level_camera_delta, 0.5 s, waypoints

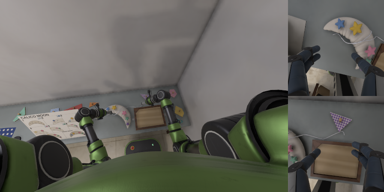R 39 834 381, -12 94 31, 95 2 32, 79, tips 0 -49 146, 12 48 147, -12 48 147. L -326 850 265, -4 98 18, 94 -2 33, 80, tips 0 49 146, 12 -48 147, -12 -48 147. Base. Head -8 62. Camera 993, 0 88 47, 100 0 0

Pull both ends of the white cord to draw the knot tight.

R493480482501491501501t500499500i500499500 L497479507508513503499t500500500i500501499m500500500 B500500500
